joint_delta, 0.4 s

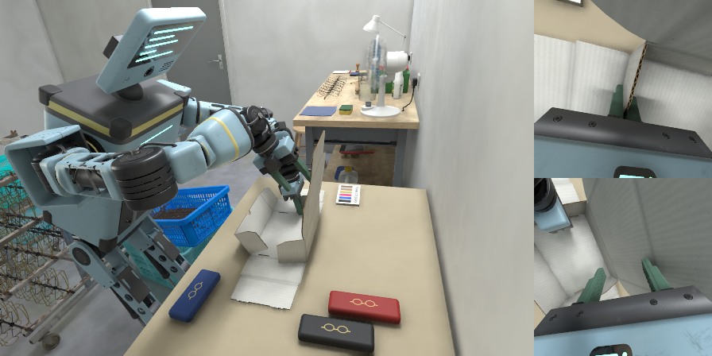R joints 123 22 -91 99 68 -75 -5, 581 -23 1036, 53 16 -83, 85 -12 52, 64. L joints 98 32 -86 97 62 -80 65, 552 141 837, 25 0 -97, -1 -100 0, 2. Torso joints 421. Base. Camera 756 -800 1452, -28 85 -45, 96 28 -8

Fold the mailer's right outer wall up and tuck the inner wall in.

R469472497385494545422500 L486497490487486516501498 T499 B500500500
